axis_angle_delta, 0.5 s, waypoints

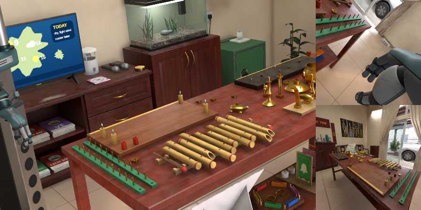R 205 405 900, 0 0 -100, 37 93 0, 32, tips 15 24 124, 24 70 125, 6 71 126. Base. Camera 1350 1444 1551, -86 -37 -36, -36 93 -10

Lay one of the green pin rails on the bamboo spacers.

position: 0.1 0.0 0.0; rotation: -0.04 -0.10 -0.99 0.6; gripper: 3.2; thumb: 0.0 0.0 0.0; index: 0.0 0.0 0.1; middle: 0.0 0.0 0.0
base: 15.9 2.3 17.3
